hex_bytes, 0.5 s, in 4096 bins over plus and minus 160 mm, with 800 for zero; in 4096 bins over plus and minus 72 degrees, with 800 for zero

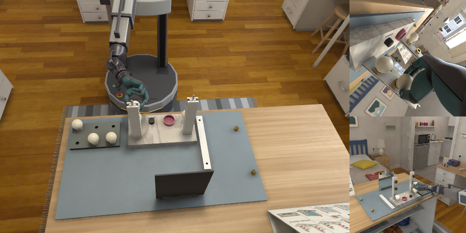R -122 806 595, -1 -3 -100, 100 9 -1, 36, tips 12 18 122, 24 69 123, 6 70 123, -8 29 64, -17 31 56. Base. Camera 973, 4 83 56, 100 -5 0

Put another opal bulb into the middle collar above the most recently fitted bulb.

7E77EE7D7865883E77C62800800800800800800800800800800800800800800800800800800
